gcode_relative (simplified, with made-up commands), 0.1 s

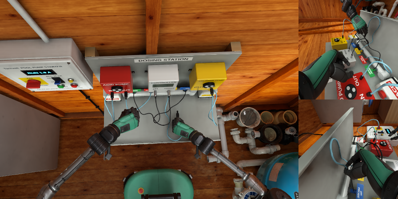R 513 -91 46, 76 -1 -65, 7 100 7, 0, tips 14 36 124, 17 54 126, 6 44 68, -9 41 60, -21 40 55. L 524 146 260, 78 0 -63, 0 100 0, 10, tips 15 -29 124, 15 -65 125, 6 -43 74, -10 -40 66, -21 -39 59. Camera 333 77 1156, 26 -2 -97, -4 -100 1

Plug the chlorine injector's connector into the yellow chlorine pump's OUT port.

T1 G91 G1 X1.7 Y-8.8 Z21.1 A-1.4 B0.4 C0.4 S0.0
T1 M100 (index) 0.1 -1.1 0.0
T2 G91 G1 X0.0 Y0.0 Z0.0 A0.0 B0.0 C0.0 S10.7
